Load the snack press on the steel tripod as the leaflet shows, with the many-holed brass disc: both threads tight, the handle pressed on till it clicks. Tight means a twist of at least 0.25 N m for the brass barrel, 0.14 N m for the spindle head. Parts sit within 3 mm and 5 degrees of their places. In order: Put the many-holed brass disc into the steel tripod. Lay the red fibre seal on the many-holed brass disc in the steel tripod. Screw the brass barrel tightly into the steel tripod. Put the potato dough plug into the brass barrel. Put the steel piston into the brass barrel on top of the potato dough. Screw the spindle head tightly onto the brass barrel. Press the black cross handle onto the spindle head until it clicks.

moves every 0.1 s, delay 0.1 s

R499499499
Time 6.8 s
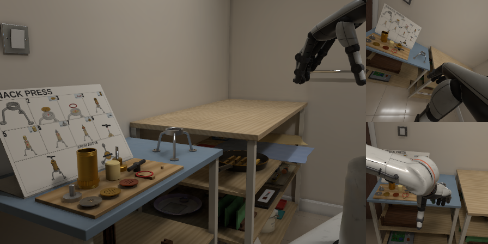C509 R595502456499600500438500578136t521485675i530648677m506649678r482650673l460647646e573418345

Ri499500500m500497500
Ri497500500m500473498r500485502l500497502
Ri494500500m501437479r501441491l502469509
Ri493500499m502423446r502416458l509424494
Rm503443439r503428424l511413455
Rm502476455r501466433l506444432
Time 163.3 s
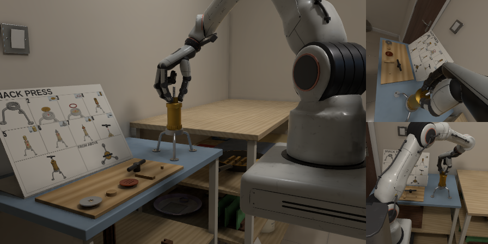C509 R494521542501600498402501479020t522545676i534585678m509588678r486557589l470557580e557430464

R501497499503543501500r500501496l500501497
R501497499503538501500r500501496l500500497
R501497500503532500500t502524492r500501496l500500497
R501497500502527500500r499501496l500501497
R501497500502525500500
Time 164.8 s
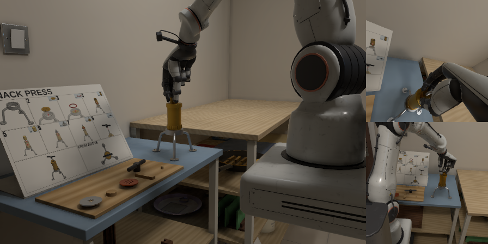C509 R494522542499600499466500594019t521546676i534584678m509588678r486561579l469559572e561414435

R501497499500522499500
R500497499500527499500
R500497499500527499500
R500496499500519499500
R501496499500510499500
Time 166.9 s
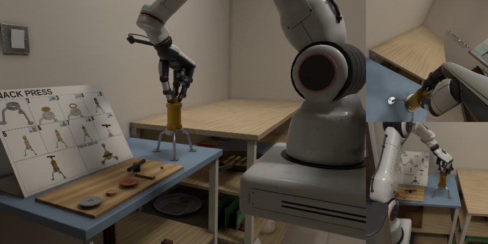C509 R493522543500600501563500578019t520546676i534584678m508588678r486561579l469559572e544422444

R502497498500516500500t504524492i497489496
R502497498500517500500
R502497498499517500500
R502497497499517500500t506524492
R502497497499517500500
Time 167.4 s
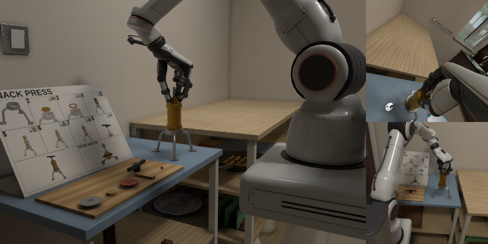C509 R493522543500600501583500555019t518546676i534584677m508589678r486561579l469559572e538428449

R502497497499517500500
R503497497499517500500t508524492m500484493
R503497497499517500500
R503497497499518500500t512524492
R502498496499517500500
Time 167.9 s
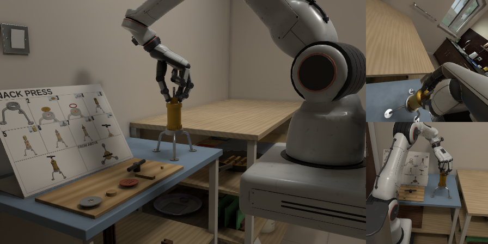C509 R493522543500600501596500529019t514546676i534582677m510589678r486561579l469559572e533434456

R502498496499513500500t515525492m498483492
R502498497499509500500
R502498497499507500500
R501498497499507500500
R501499496499507500500
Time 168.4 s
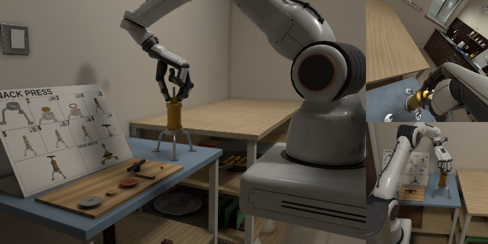C509 R494521543500600501600500509019t516545676i534582677m509588678r486561579l469559572e530440460

R502499496499507501500t514526492
R502499496499511501500
R501499499500499500500
Rt516526491
hold
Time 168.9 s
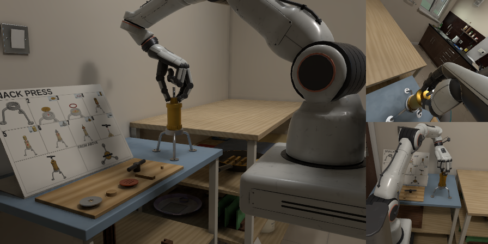C509 R494521544500600501600500502019t516545676i533582677m508589678r486561579l469559572e529442462

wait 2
Rt512521494i498492498m500487495
Rt505508498i499497499m500495498
Rt500499500i500501500m500501500
Rt500499500
Rt500499500i500502500m500502500
Rt501498500i500502500m500502500
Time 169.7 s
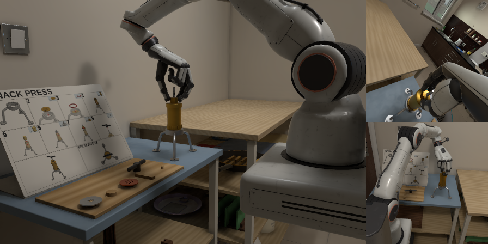C509 R494521543500600501600500504023t517543676i534584677m508590678r486561579l469559572e530441461

Rt501496500i500507500m500505500r500499501l500499501
Rt503493500i500512500m500506500r500496504l500500504
Rt503495501m500504500r500497509l500498505
Ri500505501r500500507l501497508
Rr500499505l501498506
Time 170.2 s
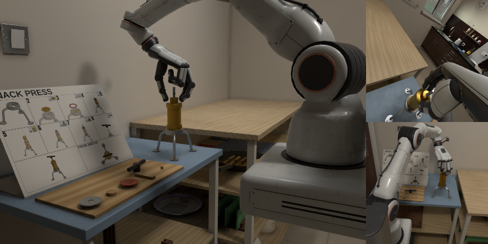C509 R494521543500600501600500504039t520536677i534596677m508596678r486558586l469558577e530442462

Rt501501500r500500503l500501504
Rr500500503l501500503
Rr500500503
Rr500500503l501499502
R500498499
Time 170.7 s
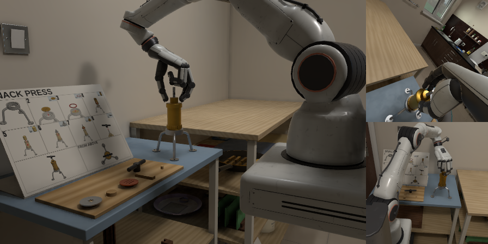C509 R494521543500600501600500504038t521537677i534596678m508596678r486558591l470556584e530442462

R500492499r500499502
R501483499
R501469499
R500458497500498500500
R498454494500493500500
